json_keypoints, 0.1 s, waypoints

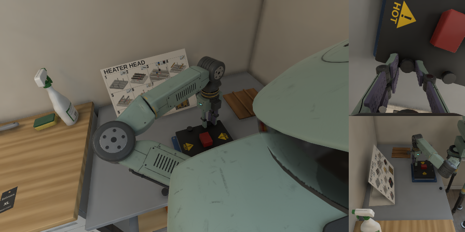R 560 -31 935, 0 0 -100, -31 95 0, 30. Base. Camera 106 176 1459, 71 -10 -69, -25 -96 -11
{"arm": {"points": [559.9, -30.5, 1054.6, 567.9, -54.6, 934.7, 552.3, -6.8, 934.6]}, "base": [0.0, 0.0, 0.000]}

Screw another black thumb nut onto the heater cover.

{"arm": {"points": [559.6, -30.1, 1053.8, 582.1, -42.2, 933.9, 537.9, -18.2, 933.7]}}
